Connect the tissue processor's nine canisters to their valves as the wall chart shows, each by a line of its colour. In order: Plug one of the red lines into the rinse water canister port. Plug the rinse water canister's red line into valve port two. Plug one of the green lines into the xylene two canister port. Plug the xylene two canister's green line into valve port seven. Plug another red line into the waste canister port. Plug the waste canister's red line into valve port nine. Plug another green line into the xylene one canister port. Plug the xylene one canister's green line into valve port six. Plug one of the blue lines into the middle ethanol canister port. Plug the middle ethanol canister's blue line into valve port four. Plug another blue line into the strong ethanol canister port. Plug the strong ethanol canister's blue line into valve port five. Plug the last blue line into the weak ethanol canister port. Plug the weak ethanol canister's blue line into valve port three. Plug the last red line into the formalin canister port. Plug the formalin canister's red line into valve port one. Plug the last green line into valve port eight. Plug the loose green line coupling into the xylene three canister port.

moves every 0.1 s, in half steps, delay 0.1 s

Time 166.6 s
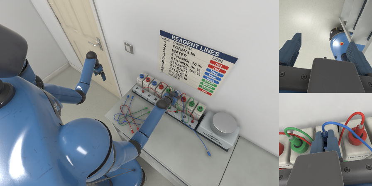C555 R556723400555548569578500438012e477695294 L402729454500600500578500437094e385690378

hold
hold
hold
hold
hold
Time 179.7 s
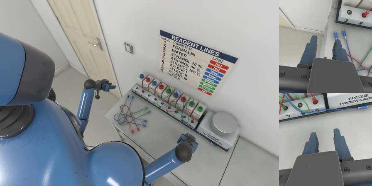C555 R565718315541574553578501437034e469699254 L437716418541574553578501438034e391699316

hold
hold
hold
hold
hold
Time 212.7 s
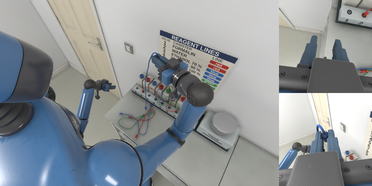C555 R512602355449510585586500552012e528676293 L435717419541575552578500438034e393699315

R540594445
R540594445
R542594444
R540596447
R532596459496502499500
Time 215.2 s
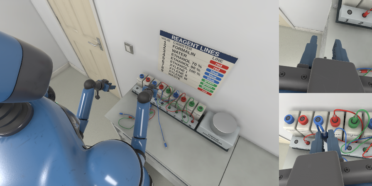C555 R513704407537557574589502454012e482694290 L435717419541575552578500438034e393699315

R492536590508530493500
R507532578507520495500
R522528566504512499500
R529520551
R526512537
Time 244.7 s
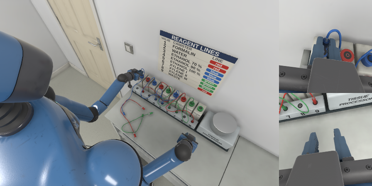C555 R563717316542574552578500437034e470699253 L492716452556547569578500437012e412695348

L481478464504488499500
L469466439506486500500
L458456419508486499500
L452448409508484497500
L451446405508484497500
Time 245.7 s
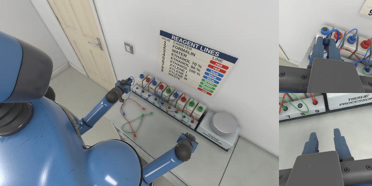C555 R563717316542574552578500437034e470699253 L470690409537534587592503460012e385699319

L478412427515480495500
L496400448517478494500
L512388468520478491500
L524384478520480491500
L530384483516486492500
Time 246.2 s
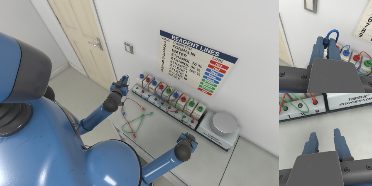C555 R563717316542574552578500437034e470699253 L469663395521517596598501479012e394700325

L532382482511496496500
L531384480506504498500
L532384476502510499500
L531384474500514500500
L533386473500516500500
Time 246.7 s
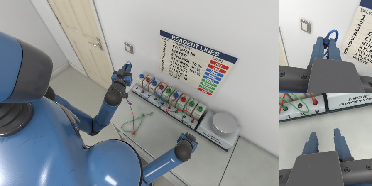C555 R563717316542574552578500437034e470699253 L478631389525512596597500475012e426694329

L534388475500516500500
L534386475500516500500
L532386476502514499500
L531386474502514499500
L531386474501514497500
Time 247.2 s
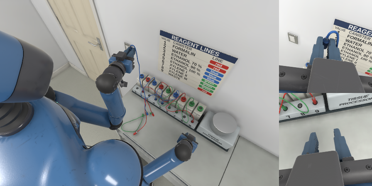C555 R563717316542574552578500437034e470699253 L487600383538512592592500461012e460672328

L529392475501514497500
L526404478504514499500
L520426484504510499500
L511452490502506499500
L505474496
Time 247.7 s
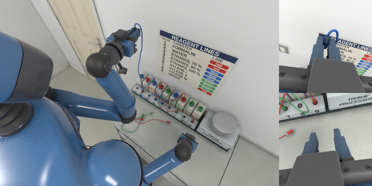C555 R563717316542574552578500437034e470699253 L493577377547511587588500452012e476650326

hold
L500500500
hold
hold
hold
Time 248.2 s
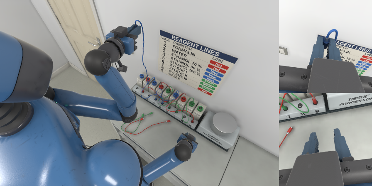C555 R563717316542574552578500437034e470699253 L494576377548510587588500452012e477649326

hold
L497500499
hold
hold
L500500500
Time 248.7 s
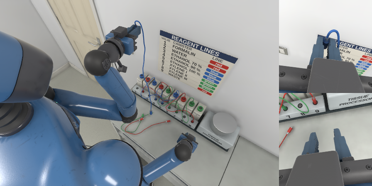C555 R563717316542574552578500437034e470699253 L493576377548510587588500452012e477649326

hold
hold
hold
hold
hold
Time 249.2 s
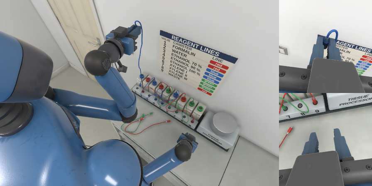C555 R563717316542574552578500437034e470699253 L493576377548510587588500452012e476649326

hold
hold
hold
hold
hold
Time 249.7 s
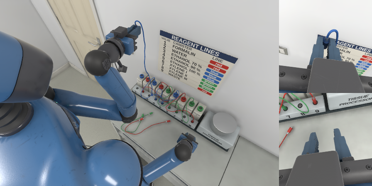C555 R563717316542574552578500437034e470699253 L493576377548510587588500452012e476649326

hold
hold
hold
hold
hold
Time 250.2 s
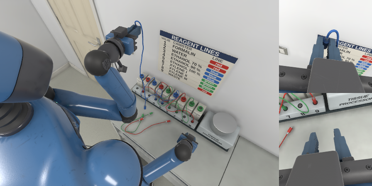C555 R563717316542574552578500437034e470699253 L493576377548510587588500452012e476649326

hold
hold
hold
hold
hold
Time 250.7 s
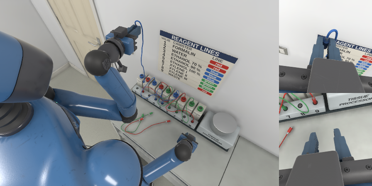C555 R563717316542574552578500437034e470699253 L493576377548510587588500452012e476649326

hold
hold
hold
hold
hold
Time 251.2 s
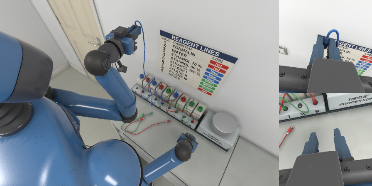C555 R563717316542574552578500437034e470699253 L493576377548510587588500452012e476649326

hold
hold
hold
hold
hold
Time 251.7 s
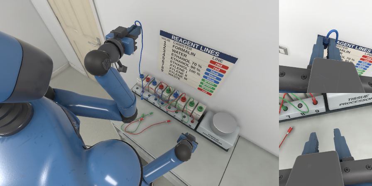C555 R563717316542574552578500437034e470699253 L493576377548510587588500452012e476649326

hold
hold
hold
hold
hold
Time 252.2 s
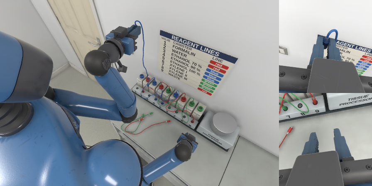C555 R563717316542574552578500437034e470699253 L493576377548510587588500452012e476649326

hold
hold
hold
hold
hold
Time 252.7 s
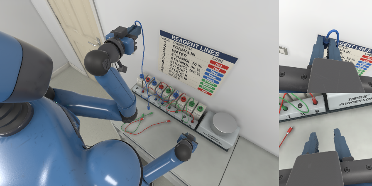C555 R563717316542574552578500437034e470699253 L493576377548510587588500452012e476649326

hold
hold
hold
hold
hold
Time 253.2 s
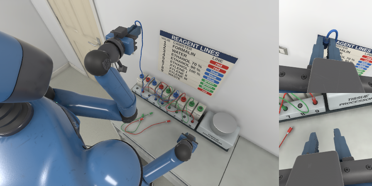C555 R563717316542574552578500437034e470699253 L493576377548510587588500452012e476649326

hold
hold
hold
hold
hold
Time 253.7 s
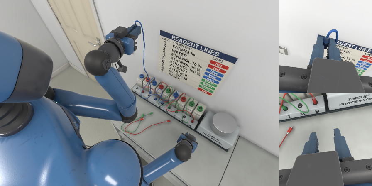C555 R563717316542574552578500437034e470699253 L493576377548510587588500452012e476649326

hold
hold
hold
hold
hold
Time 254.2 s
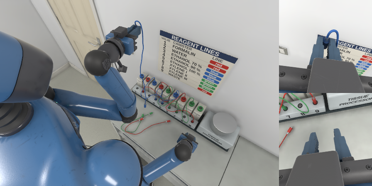C555 R563717316542574552578500437034e470699253 L493576377548510587588500452012e476649326

hold
hold
hold
hold
hold
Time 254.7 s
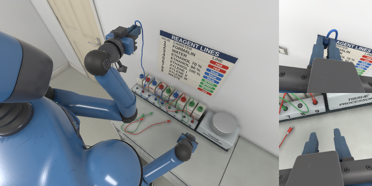C555 R563717316542574552578500437034e470699253 L493576377548510587588500452012e476649326

hold
hold
hold
hold
hold
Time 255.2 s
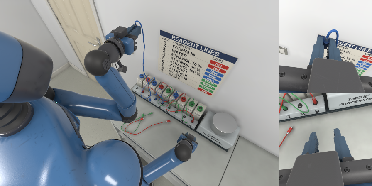C555 R563717316542574552578500437034e470699253 L493576377548510587588500452012e476649326

hold
hold
hold
hold
hold
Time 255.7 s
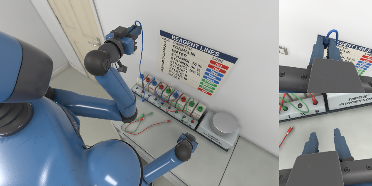C555 R563717316542574552578500437034e470699253 L493576377548510587588500452012e476649326

hold
hold
hold
hold
hold
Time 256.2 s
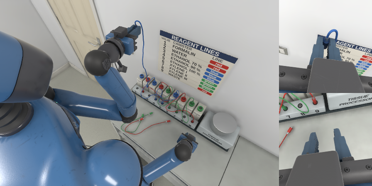C555 R563717316542574552578500437034e470699253 L493576377548510587588500452012e476649326

hold
hold
hold
hold
hold
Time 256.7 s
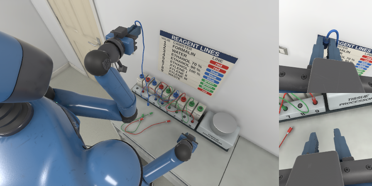C555 R563717316542574552578500437034e470699253 L493576377548510587588500452012e476649326

hold
hold
hold
hold
hold
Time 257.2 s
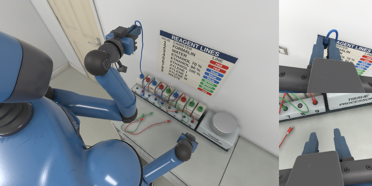C555 R563717316542574552578500437034e470699253 L493576377548510587588500452012e476649326

hold
hold
hold
hold
hold
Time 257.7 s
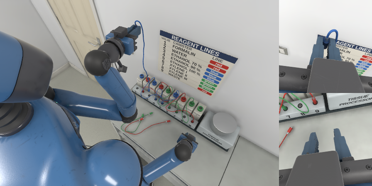C555 R563717316542574552578500437034e470699253 L493576377548510587588500452012e476649326

hold
hold
hold
hold
hold
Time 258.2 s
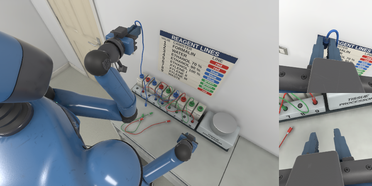C555 R563717316542574552578500437034e470699253 L493576377548510587588500452012e476649326

hold
hold
hold
hold
hold
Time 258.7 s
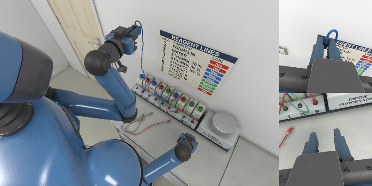C555 R563717316542574552578500437034e470699253 L493576377548510587588500452012e476649326

hold
hold
hold
hold
hold
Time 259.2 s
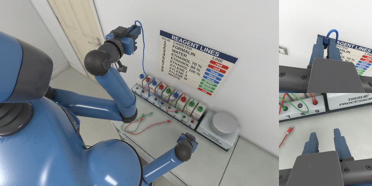C555 R563717316542574552578500437034e470699253 L493576377548510587588500452012e476649326

hold
hold
hold
hold
hold
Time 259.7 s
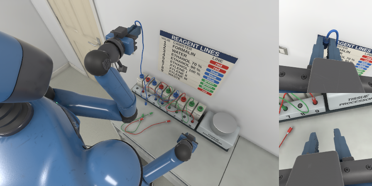C555 R563717316542574552578500437034e470699253 L493576377548510587588500452012e476649326

hold
hold
hold
hold
hold
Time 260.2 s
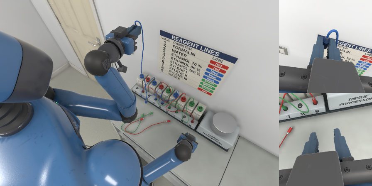C555 R563717316542574552578500437034e470699253 L493576377548510587588500452012e476649326

hold
hold
hold
hold
hold
